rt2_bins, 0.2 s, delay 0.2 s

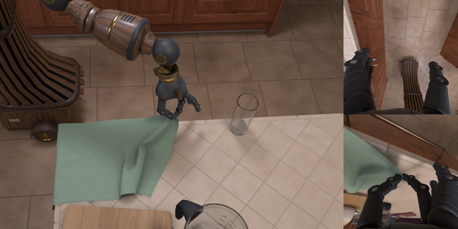R 588 -693 964, 12 -26 -96, 90 45 0, 0, tips 0 -7 144, 23 77 145, 0 7 149, -23 77 145. L 699 235 1111, 0 0 -100, 0 -100 0, 126, tips 0 76 145, 23 -74 147, 0 -74 147, -23 -74 147. Camera 446 -1382 2036, 11 54 -84, 99 -10 6

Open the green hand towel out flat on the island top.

0 129 130 127 128 128 130 255 128 128 128 128 128 128 128 128 128 128 128 128 127 128 128 128 128 128 0 128 128 128 128 128 128 128 128 128 128 128 128
